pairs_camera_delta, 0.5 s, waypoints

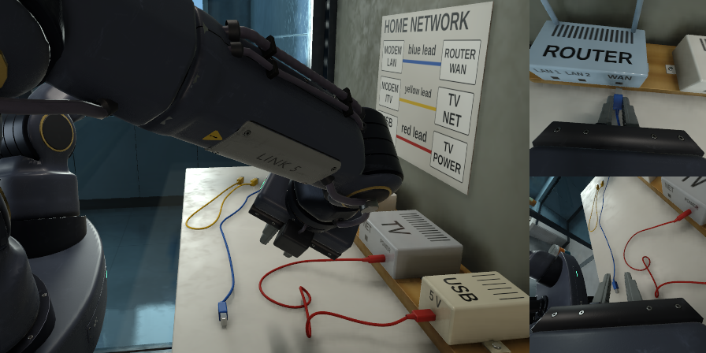R 19 83 589, -27 44 86, 87 49 2, 24. L 75 -17 1227, 66 69 31, 15 28 -95, 15. Base. Camera 372, 0 -96 -28

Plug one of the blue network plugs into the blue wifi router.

R: position x=+0 y=+0 z=+0 | L: position x=+16 y=-2 z=+2 grip=-15 | base forward=+0 left=+0 turn_left=+0.0
